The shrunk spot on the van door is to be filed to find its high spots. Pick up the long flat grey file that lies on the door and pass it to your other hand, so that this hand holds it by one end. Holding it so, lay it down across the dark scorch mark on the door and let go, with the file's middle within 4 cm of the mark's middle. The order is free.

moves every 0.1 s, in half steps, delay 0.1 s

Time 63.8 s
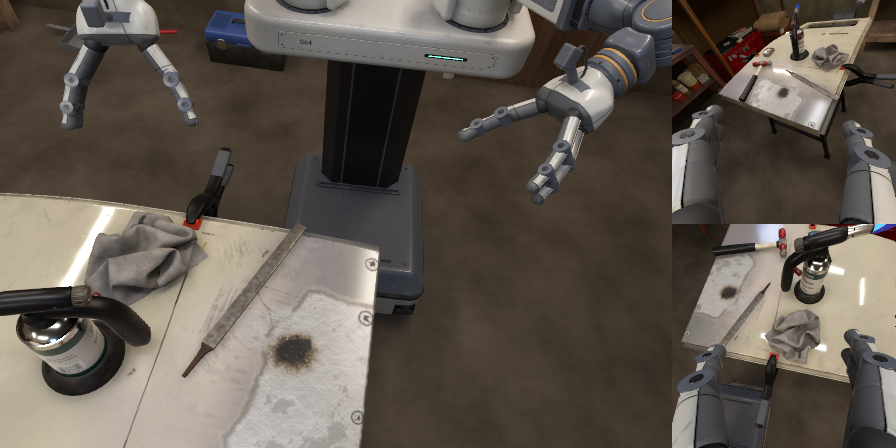C552 R443604372506581441400500490126t500425646i512574647m488574647e453563428 L564603359426550456466527590126t500575645i512426647m488426647e602576410

R500498502 L500498502
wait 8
R502498500t500501500i500499500m500499500 Lt500499500i500501500m500501500
R505504495502504498500t500509500i500491500m500491500 L494500501504500501500t500491500i500509500m500509500
R512514488504508497500t500512500i500488500m500488500 L486504498511500504500t500488500i500512500m500512500
R519526481508514497500t500511499i500489499m500489499 L477508498519500507500t500489500i500511500m500511500
R526534475509518494500t500508499i500490499m500490499 L473510498526500508500t500492500i500511500m500511500
R530538473507520495500t500506500i500489500m500489500 L469512499528498510500t500494500i500511500m500511500
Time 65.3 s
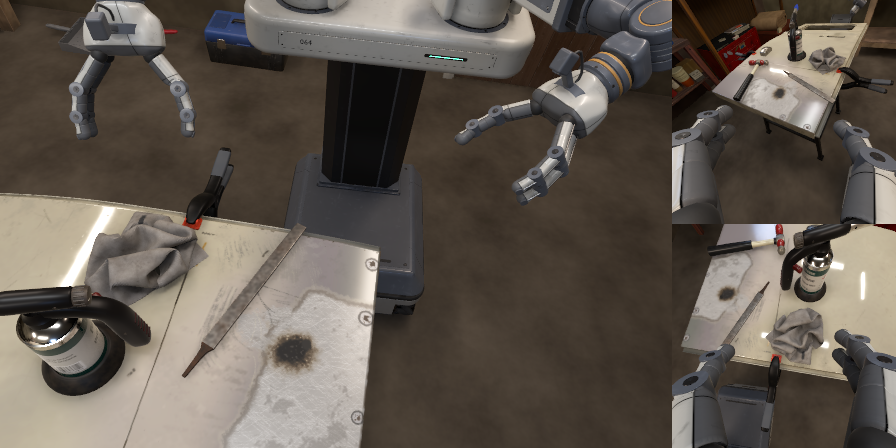C552 R446608369504583444400503497105t500438646i512560647m488560647e457566423 L560605358424552461465517592107t500562646i512439647m488439647e600577406

R532538472507520495500t500506500i500488500m500488500 L467512499528498508500t500494500i500511500m500511500
R536538474507520495500t500506500i500488499m500488499 L468512501528498508500t500494500i500511500m500511500
R538540473508520497500t500507500i500488495m500488495 L468512501528500508500t500493500i500511500m500511500
R540540473506520497500t500508500i500487489m500487489 L468512501527500506500t500492500i500511500m500511500
R540538473506520497500t500509500i500487486m500487486 L468512501527498506500t500492500i500511500m500511500
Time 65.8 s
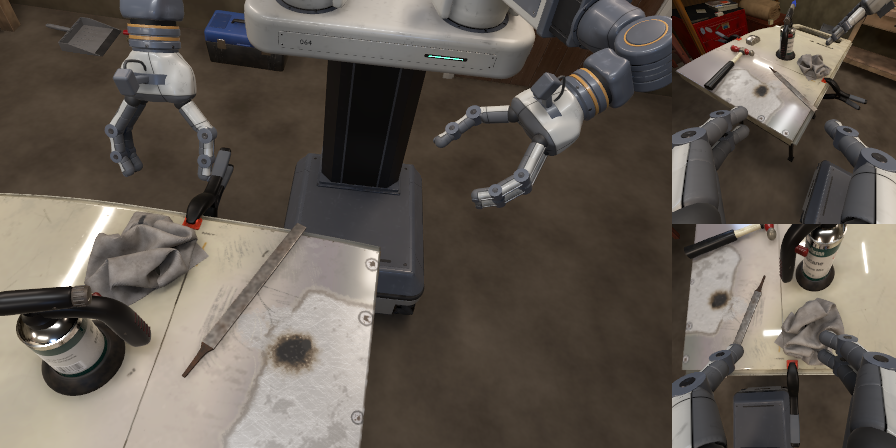C552 R456620361497586450402507518073t500449646i512539641m488539641e467573414 L551609358420555476464488592077t500551646i512457647m488457647e595578398

R542538475504518499500t500509496i500489489m500489489 L468512503529498503500t500491500i500512500m500512500
R545536476502518500500t500509492i500490494m500490494 L468510503529498503500t500491500i500512500m500512500
R545536478502518500500t500509488i500498498m500498498 L468510503529498503500t500491500i500511500m500511500
R545534478500518500500t500512488i500496500m500496500 L468512505529498501500t500489500i500506500m500506500
R547534480498518500500t500510491 L468512505529498501500t500488500i500504500m500504500
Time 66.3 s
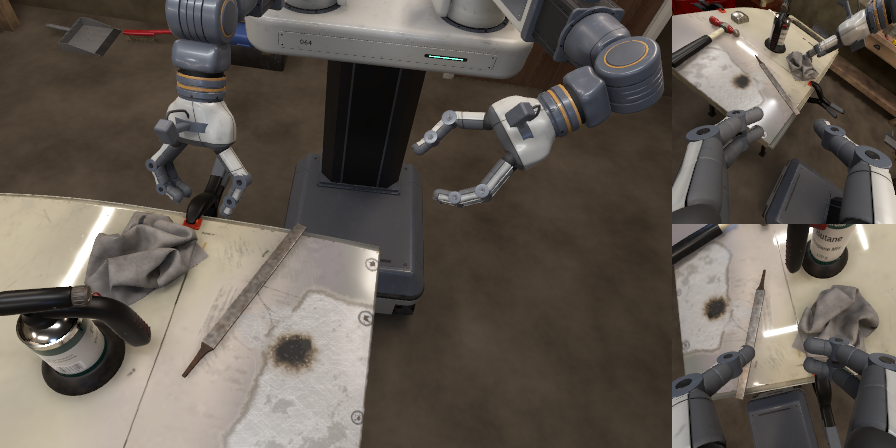C552 R467631354489588453406507535045t500465634i512527631m488527631e479581407 L542613359419557489462463585047t500538646i512473647m488473647e589580391

R550534482498516500500t500508496 L468512505529498501500t500488500
R546530484498514500500t500502501 L472510505524498500500t500492498i500508498m500508498
R540524487498510500500i500495498m500495498 L477508506522498498500t500496500i500501500m500501500
R531516491498508500500t500503500i500500499m500500499 L481506505516498499500t500498500
R521512494498506500500i500501500m500501500 L487504504512498500500
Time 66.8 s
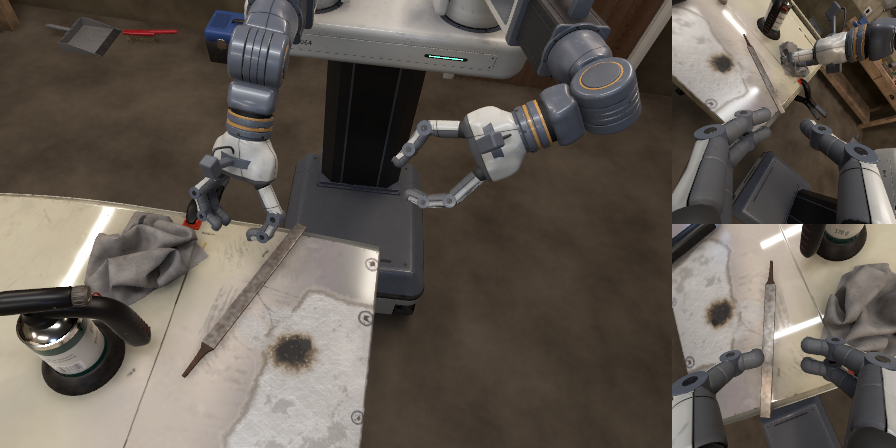C552 R478638350484587453411507545034t500471631i512522630m488522630e490587403 L535616360419559499461447575031t500526645i512478646m488478646e584582386

R512504498
Rt500501499 L498498502
hold
hold
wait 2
L500496502
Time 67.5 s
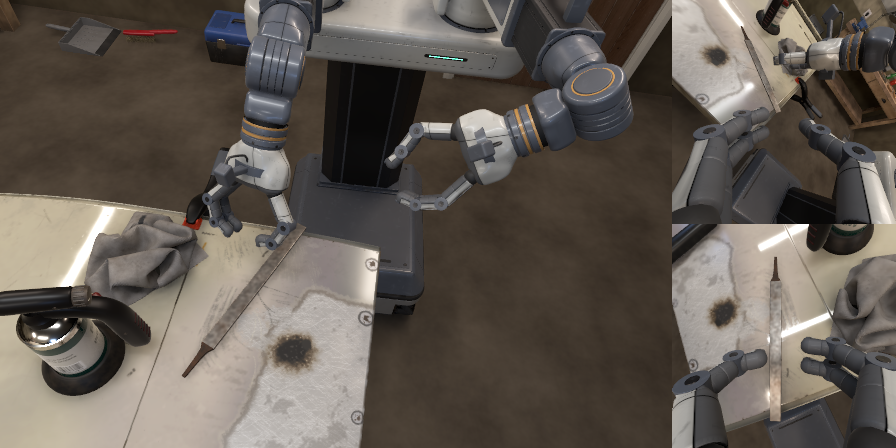C552 R480639349483587453412507546032t500475629i512524630m488524630e492588403 L534617360419558501461444573032t500525646i512476647m488476647e583582385

R498496502 L501496504
hold
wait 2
R502506498506500499500
R503514491513502496500
R504526485521502492500
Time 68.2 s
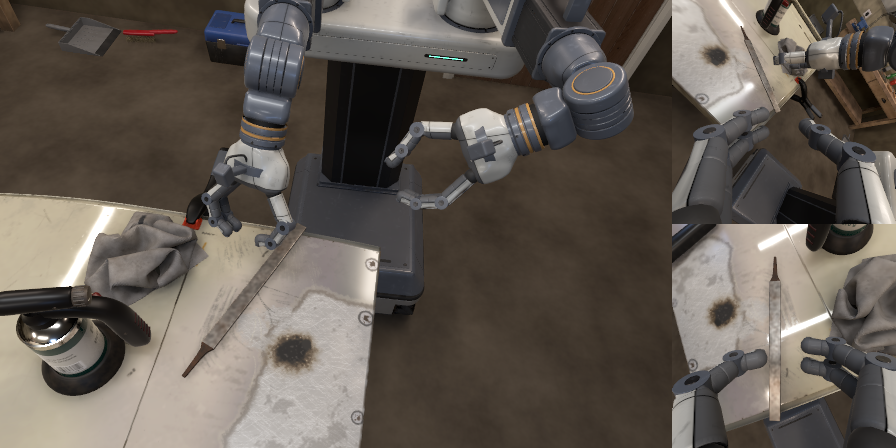C552 R480641349484589457412506547033t500475629i512524630m488524630e491588400 L534616361419558501461444573032t500525646i512476647m488476647e583582385

R503532481527502489500
R505534479531500489500
R505532481531500489500
R505528483531500489500
R506526485529500489500
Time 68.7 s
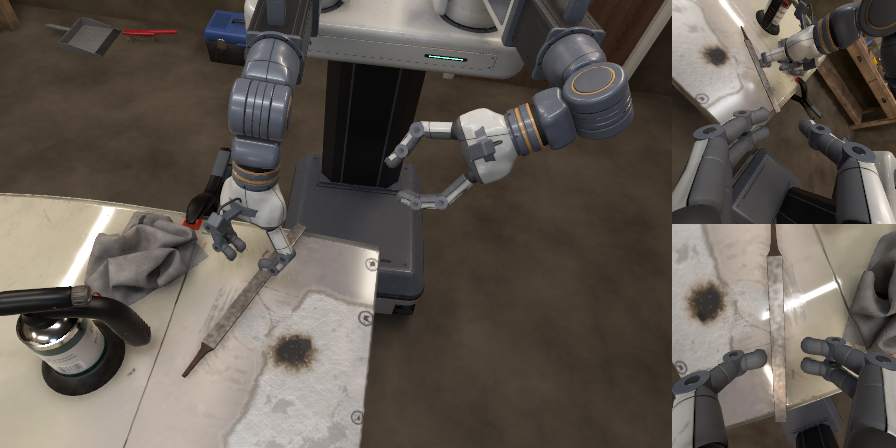C552 R481649344491597479413503549033t500475629i512524630m488524630e488591380 L534616361419558501461444573032t500525646i512476647m488476647e583582385

R504528489525500490500
R503530493519500493500
R502528498515500495500
R500522500512500496500
R500512502
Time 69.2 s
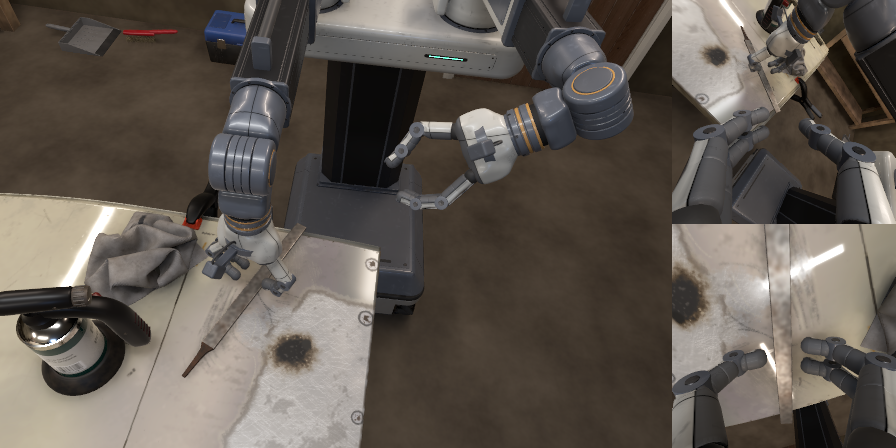C552 R482657342498600499413499549033t500475629i512524630m488524630e485596368 L534616361419558501461444573032t500525646i512476647m488476647e583582385

hold
hold
hold
hold
R500502500500498500500
R500506498
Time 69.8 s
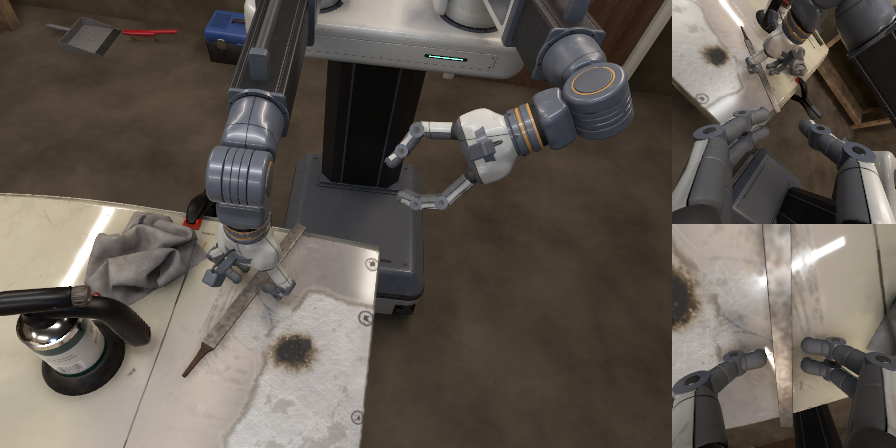C552 R482659342499600500413499549033t500475629i512524630m488524630e485597368 L534616361419558501461444573032t500525646i512476647m488476647e583582385

R500508498
R500506500
R500508502
R500508502
R500498502
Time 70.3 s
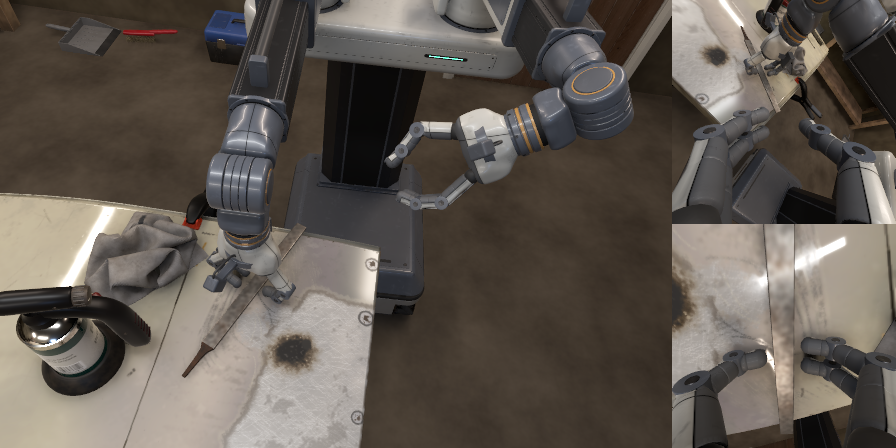C552 R482661342499600500412499548033t500475629i512524630m488524630e485599367 L534616361419558501461444573032t500525646i512476647m488476647e583582385

hold
hold
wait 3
R500494502t500501501i500499501m500499501
R500492502t500505500i500495500m500495500
Rt500505500i500495500m500495500
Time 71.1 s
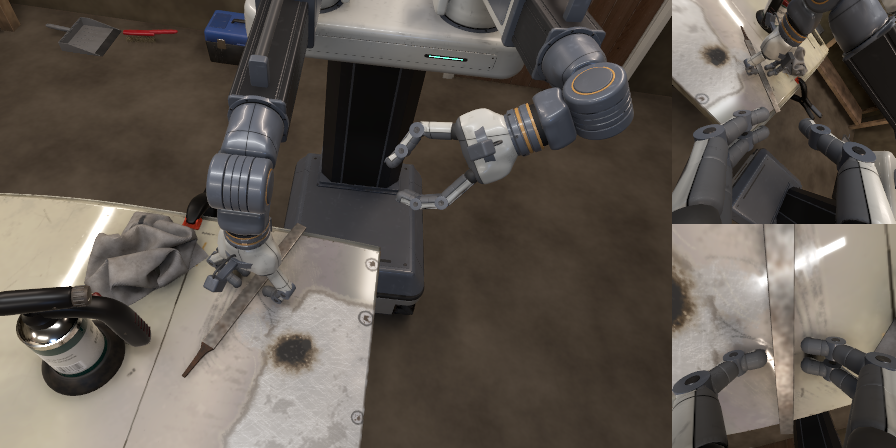C552 R482661342499600500412499548030t500476630i512523631m488523631e485598367 L534616360419558501461444573032t500525646i512476647m488476647e583582385

Rt500504500i500495500m500495500
Ri500495500m500495500
Rt500502500i500495500m500495500
Rt500503500i500495500m500495500
Rt500504500i500495500m500495500
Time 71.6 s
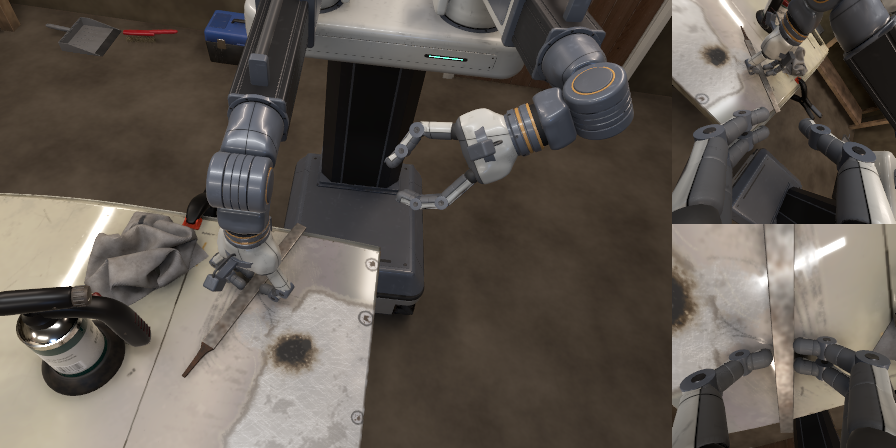C552 R482660342499600500412499548017t500481630i512516631m488515631e485598367 L534616361419558501461444573032t500525646i512476647m488476647e583582385

Rt500504500i500499500m500495500
Rt500499500i500501500m500498500
Rt500503497i500497498m500497498
Ri500496499m500496498
Rt500504498i500496499
hold
Rt500505498i500496498m500496498
Rt500506497
R500496502
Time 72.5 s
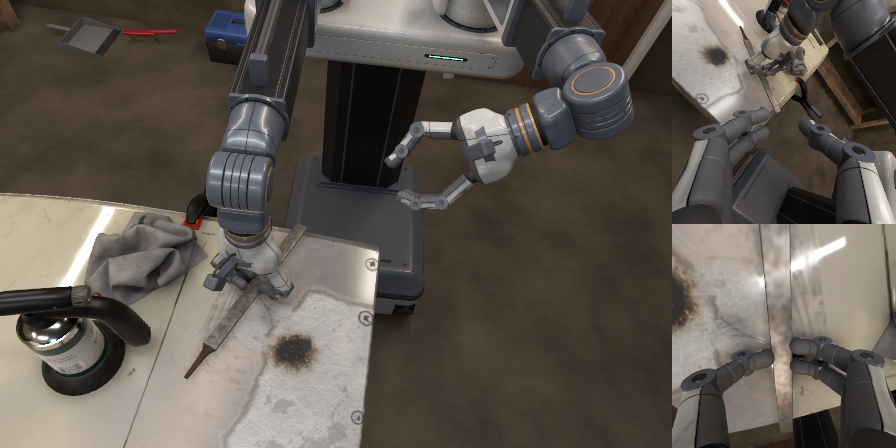C552 R482660342499600500412499548014t500482630i512513631m488513631e485598367 L534616360419558501461444573032t500525646i512476647m488476647e583582385

Rt500507497i500494498m500495498
Rt500508496i500494497m500494497
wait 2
R500486502t500509495i500492496m500492496 L494500503504500499500
R500472502 L488502504510500498500
R503456504497500494500t500510495i500491496m500491496 L481504505516498497500
R507448507496498490500t500511494 L477506508522498496500
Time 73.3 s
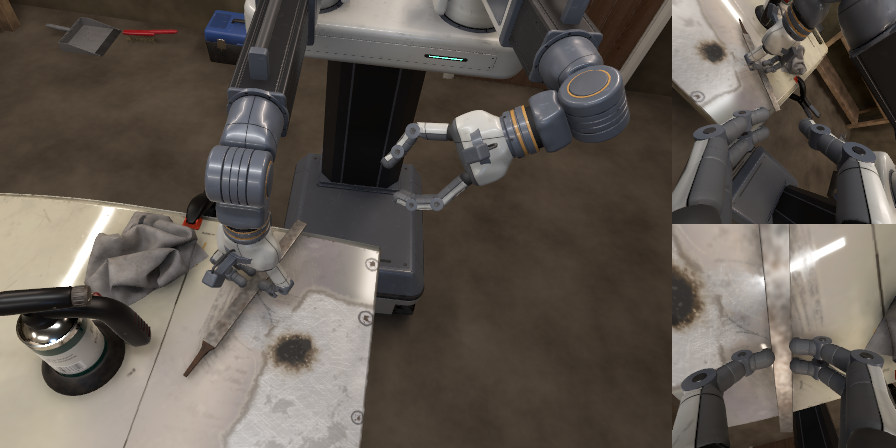C552 R483656342500600499412500548014t500482630i512513631m488513631e485594368 L532617361419559505460440569032t500525646i512476647m488476647e581582384

R514452510493496483500 L475508508524498496500
R518464511490496477500t500513493i500491495m500491495 L475508508524498496500
R518468511485496472500 L475508508524498496500
R520466513483496470500t500513492i500490494m500490494 L473508509524498496500
R520464513483496470500 L473508509521498494500
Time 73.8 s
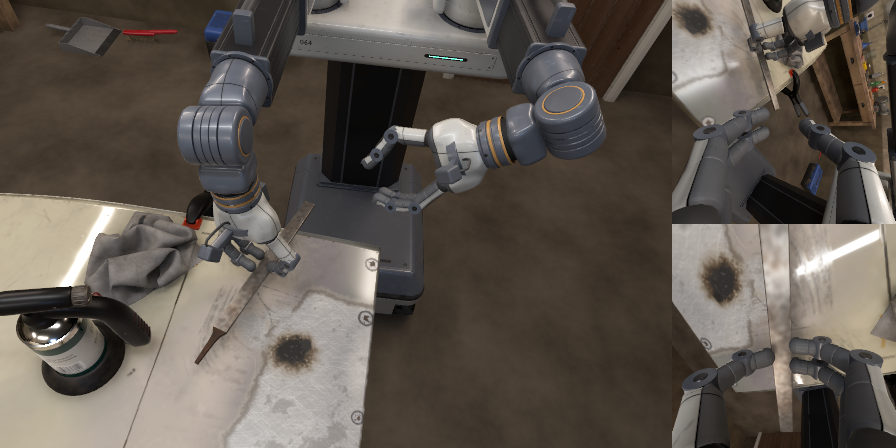C552 R487646344521597490413523544014t500482631i512513631m488513631e479588376 L525620363421559516456428553032t500525646i512476647m488476647e574584378

R522462511483496470500t500514491i500489494m500489494 L475508510521496492500
R520458511481498471500 L475508510523496492500
R518454511479498473500t500515490i500488493m500488493 L475508510523498494500
R516456510482498475500 L477506510519498495500
R513460508484498478500t500516489 L481504507515498493500
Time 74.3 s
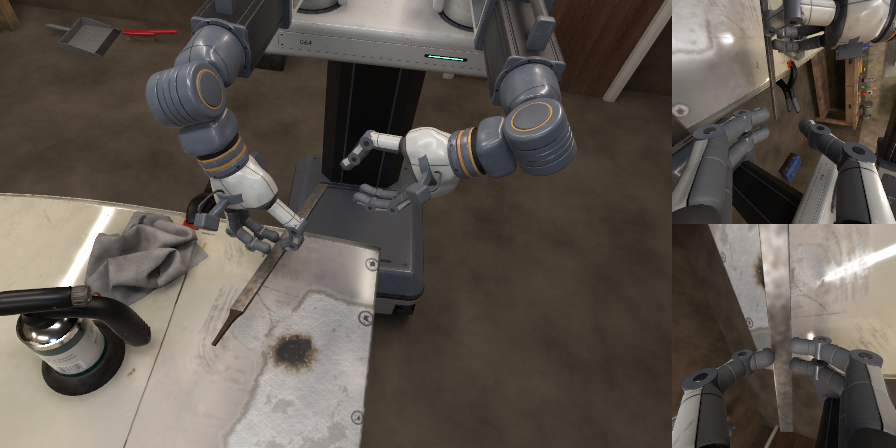C552 R493636346544586475421551535014t500482631i512513631m488513631e472585386 L518623365424560527451421537032t500525646i512476647m488476647e567586374

R509466507487498484500 L487504506513498494500
R505474505490500489500t500517488i500487492m500487492 L491502506510500496500
R503486504493500495500 L495500505
Rt500518487i500486491m500486491
R500496502 L500496502500500500500
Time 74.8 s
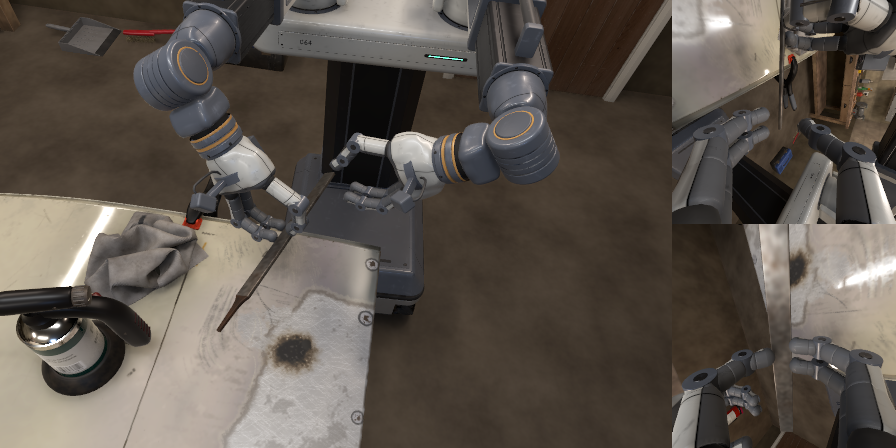C552 R495631347552580469426560530014t500482631i512513631m488513631e469584390 L516624366426560531448420531032t500525646i512476647m488476647e565587373

hold
Rt500519486i500485491m500485491
hold
Rt500520485i500484490m500484490 L498500502t500495500i500505500m500505500
L488512504i500506500m500506500
Rt500521484i500483490 L477526506t500494500i500506500m500506500
L469532509500498500500t500494500i500506500m500506500
Rt500522483i500483489m500483489 L467530511t500495500i500506500m500506500
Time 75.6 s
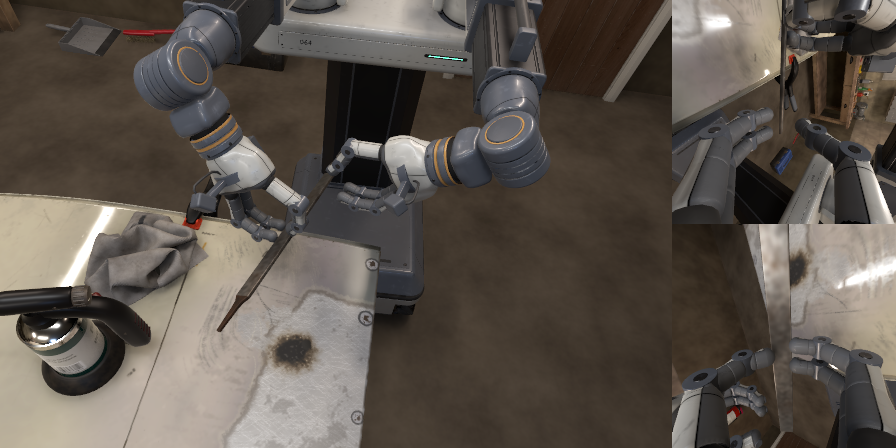C552 R495631347552580469426560530013t500482631i512513631m488513631e469584390 L513628366426560531448420531021t500519646i512482647m488482647e561591373

L476520512t500495500i500506500m500506500
L485512509t500495500i500506500m500506500
L493504505t500495500i500506500m500506500
Lt500495500i500506500m500506500
Lt500495500i500506500m500506500
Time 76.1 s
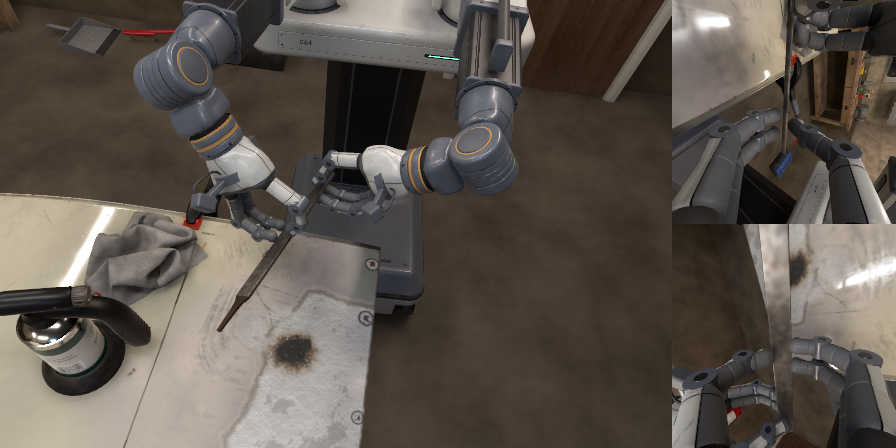C552 R495631347552580469426560530013t500483631i512513631m488513631e469584390 L508632368426560530448420531005t500512646i512490647m488490647e558594375

Lt500494498i500505498m500505498
Lt500482490i500514492m500514492
Lt500471481i500523487m500522487
Lt500469478i500525485m500525485
Lt500469479i500526485
Lt500470480m500525486
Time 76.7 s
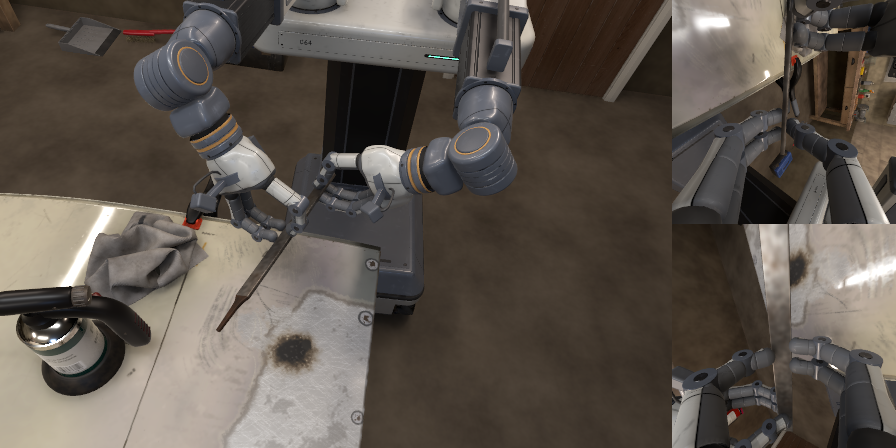C552 R495631346552580469426560531013t500482631i512513631m488513631e469584390 L508632368426560530448420531000t500508645i512493646m488493646e558594375

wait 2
Rt500512492i500491496m500491496 L502496502498500500500
Rt500500499i500499500m500499500 L502496502494500503500
Rt500498500i500501500m500502500 L501498504493500505500
Rt500497500i500503500m500503500 L501498504491500506500
Rt500496500i500505500m500505500 L501496504487500506500
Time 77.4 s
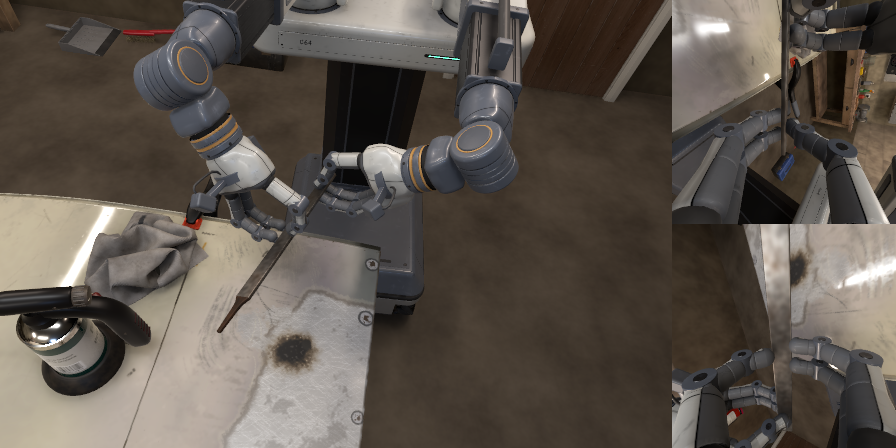C552 R495631347552580469426560531016t500481631i512514631m488514631e469584390 L508633368424560527450421534000t500508645i512491647m488494646e559594377

Rt500491499i500511500m500511500 L500496502487500506500i500529483m500523487
Ri500511500m500511500 L502496502487500506500
Rm500508499 L502498502487500506500
L501496504489500506500
R501496504t500500499 L501496504492500503500
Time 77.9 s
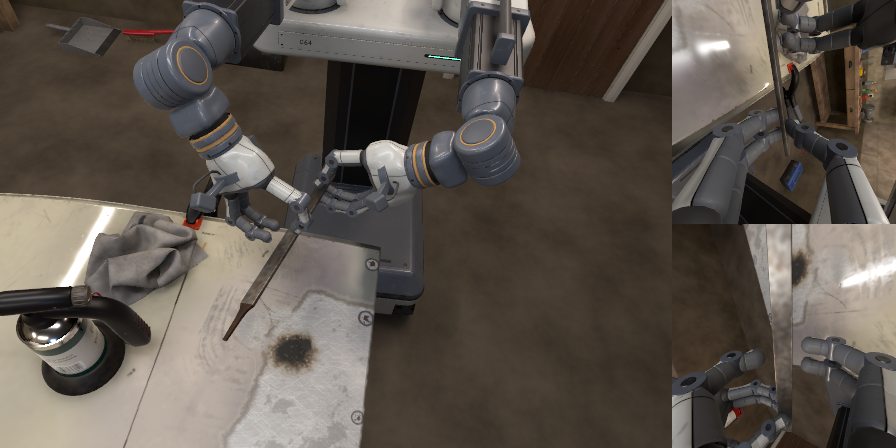C552 R495631347552580469426560530036t500472630i512526631m488525631e469584390 L508632368422558521454422542000t500508645i512490647m488495645e560595380

R491482508
R482464513 L502498500i500530482m500522488
R474446516 L501502494498500500500
R475438518 L501506484498500498500
R480444513 L503512469499500496500
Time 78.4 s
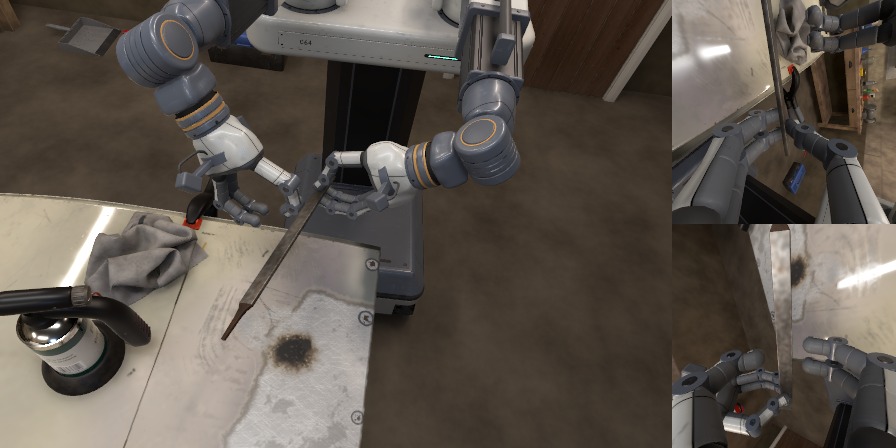C552 R489620350552580469426560530036t500473629i512526631m488526630e466576392 L508634366422559520453423543000t500508645i512490647m488495645e560596379

R488458510 L505518459499500496500
R495476505 L507526446499498494500
L508532440498498490500
L508540438498498486500i500531481
L507544442497498482500
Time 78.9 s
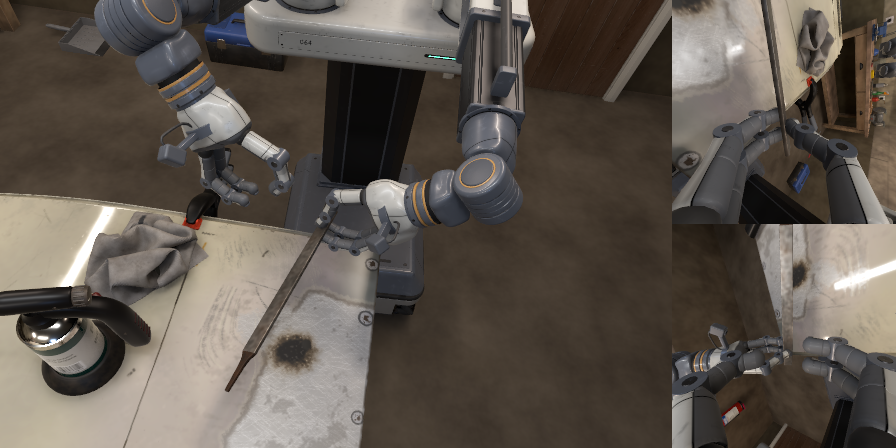C552 R488616350552580469426560530036t500473629i512526631m488526630e464572393 L510642352427565520447427543000t500508645i512491647m488495645e559600365

L505546455492496479500
L504542465490496475500
L503534479488496476500
L500524490489498480500t500471481m500521489
L502514500489498486500
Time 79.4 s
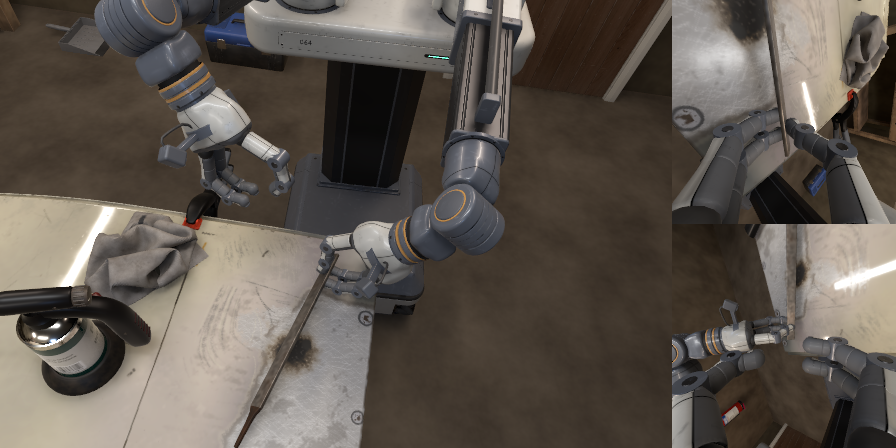C552 R488616350552580469426560530036t500473629i512526631m488526630e464572393 L511654343441579514432442545000t500508645i512491647m488495646e552602360

L502506500490498489500
hold
L500496502
hold
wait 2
L500498502498500498500i500532480
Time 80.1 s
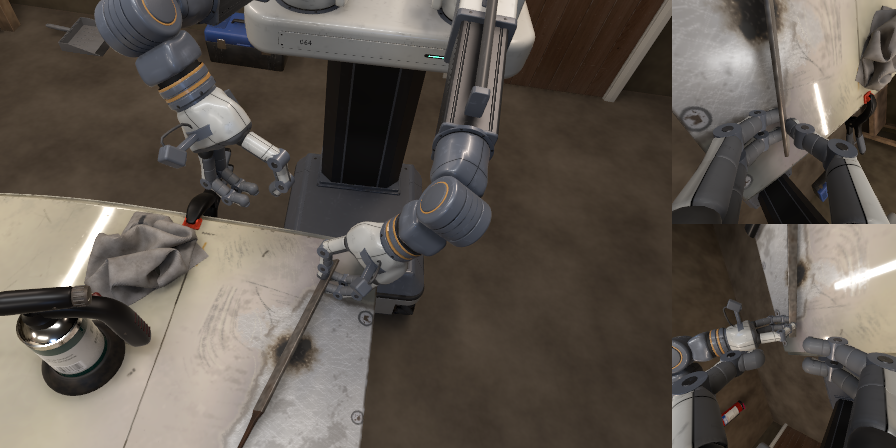C552 R488616350552580469426560530036t500473629i512526631m488526630e464572393 L511655343445583510429447547000t500508645i512491647m488495646e550601362

L501500504492498487500
L499502504486498478500
L499504504487498484500
L500506502
L502508502
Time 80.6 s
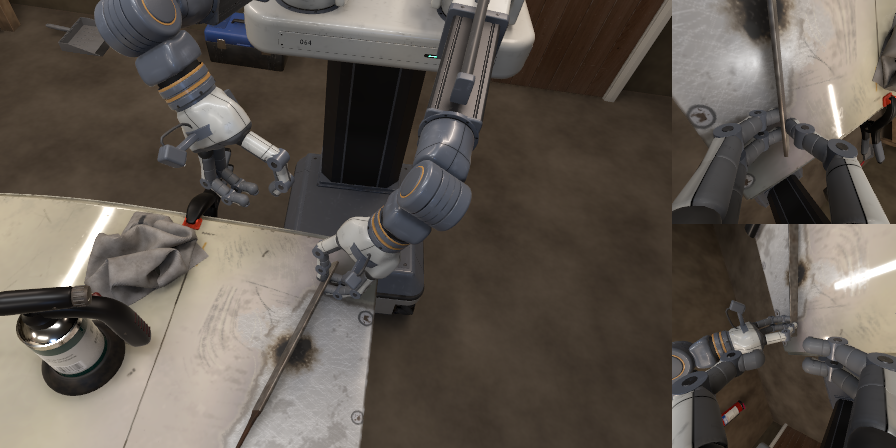C552 R488616350552580469426560530036t500473629i512526631m488526630e464572393 L511657343454589504423458549000t500508645i512491647m488494646e546600365

L500508502
L500506502
L500506502
L502508502
L500496502500500500500m500520491
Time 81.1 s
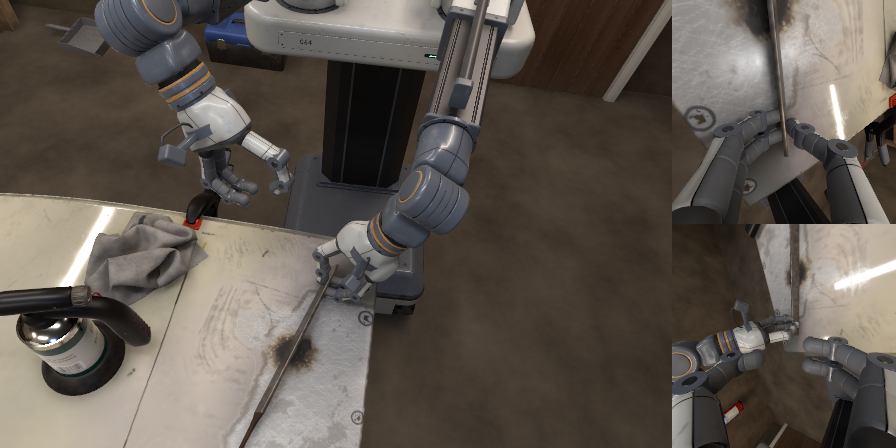C552 R488616351552580469426560530036t500473629i512526631m488526630e464572393 L511659343454589504423458549000t500509645i512491647m488495645e546602365

L500496502
hold
hold
hold
hold
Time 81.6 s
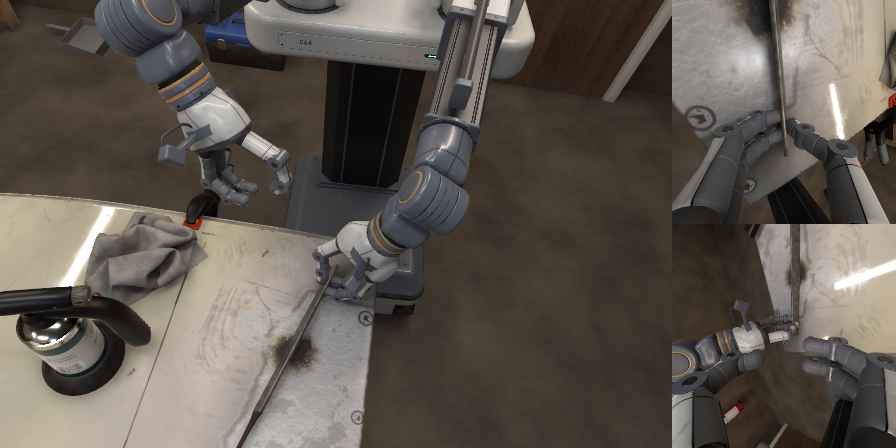C552 R488616350552580469426560530036t500473629i512526631m488526630e464572393 L511659343455589505423458549000t500509645i512492647m488495646e545601365

Lt500476485i500526484m500516492
L500496502t500490495i500511495m500506497
L502494502t500501500i500499500m500499500
L504494499t500502500i500498500m500498500
L508492499498500500500t500502500i500497500m500497500
L510492498t500503500i500497500m500496500
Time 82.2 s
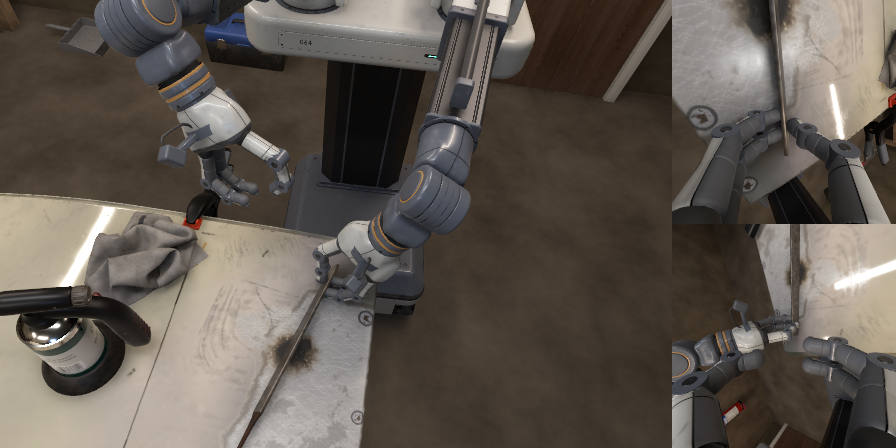C552 R488616350552580469426560530036t500473629i512526631m488526630e464572393 L512658343454589504423458549004t500512645i512489648m488492646e546601365

L513490496t500511500i500488499m500487500
L517488493t500510500i500490499
L521478492500500502500i500493499
L523468492503502508500i500498500
L527452491507502515500
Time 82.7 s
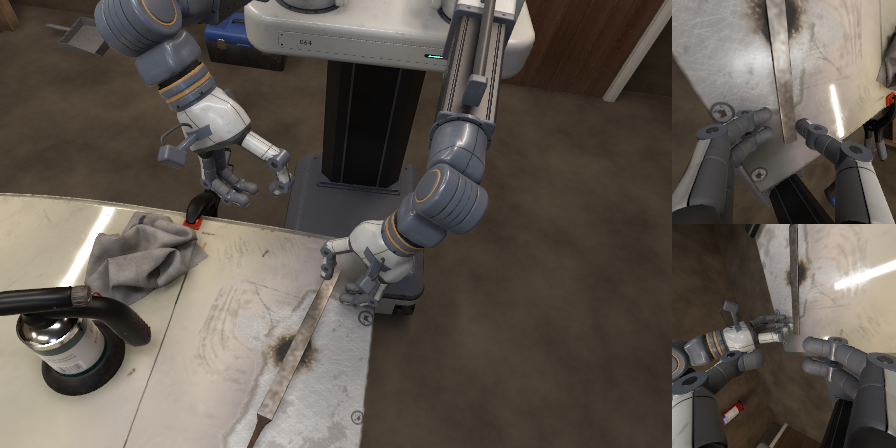C552 R488616350552580469426560530036t500473629i512526631m488526630e464572393 L516654341452588505425456549026t500522645i512479647m488480646e551598363

L531438489510502521500
L531432489512504524500
L527436489512504524500
L521448492510502521500
L515464495507502515500
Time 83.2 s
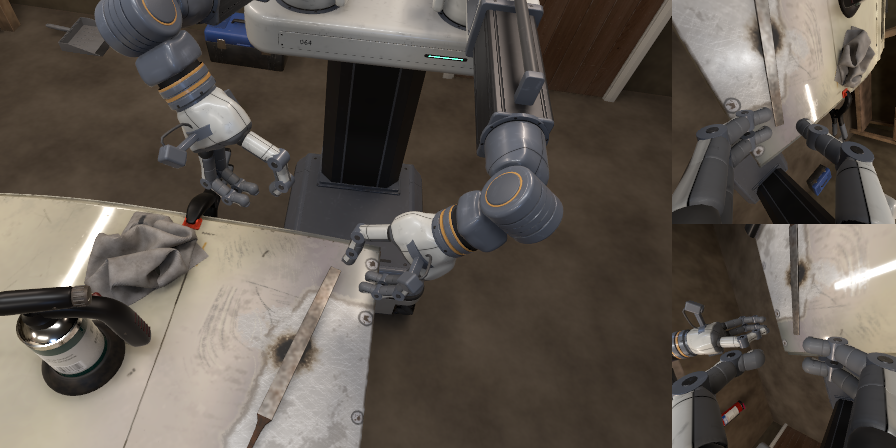C552 R488616350552580469426560530036t500473629i512526631m488526630e464572393 L523639338437576514436438546026t500522645i512479647m488479646e564591355

L508480499506502509500
hold
hold
hold
hold
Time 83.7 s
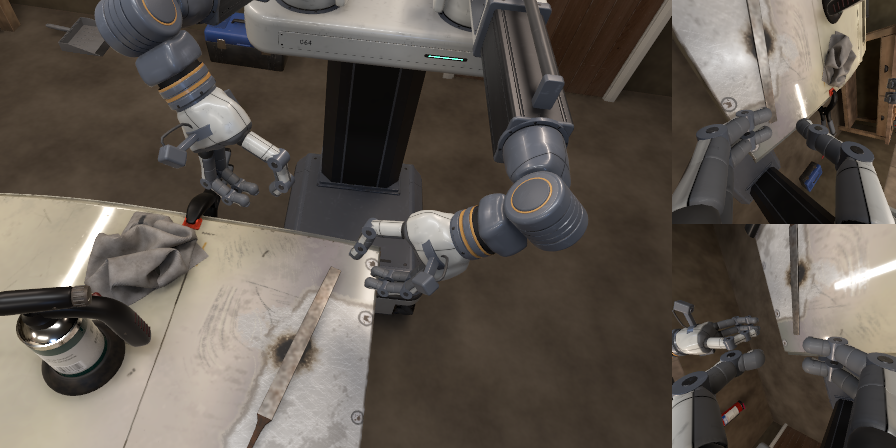C552 R488616350552580469426560530036t500473629i512526631m488526630e464572393 L524636337434573516439435545026t500522645i512479647m488479646e567590353

hold
hold
hold
hold
hold
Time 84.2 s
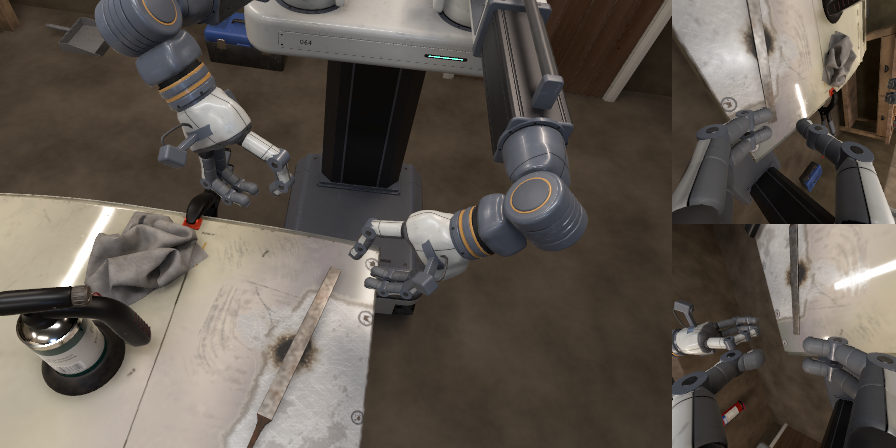C552 R488616350552580469426560530036t500473629i512526631m488526630e464572393 L524636337434573516439435545026t500522645i512479647m488479646e566591353

done
